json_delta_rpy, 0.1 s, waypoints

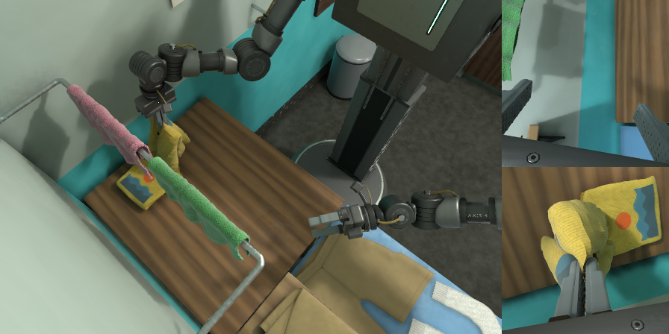R 611 -417 1011, 14 4 -99, 99 1 14, 4. L 553 145 1004, 76 -61 -21, -17 12 -98, 110. Base. Camera 854 218 1882, -32 -33 -89, -68 73 -2

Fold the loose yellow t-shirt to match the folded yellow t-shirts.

{"right": {"position": {"x": -62.5, "y": 37.4, "z": -10.0}, "rotation": {"roll": -3.6, "pitch": -7.3, "yaw": -0.5}, "grip": 0.00}, "left": {"position": {"x": 0.4, "y": 0.1, "z": 0.2}, "rotation": {"roll": 0.0, "pitch": -0.1, "yaw": 0.0}}}
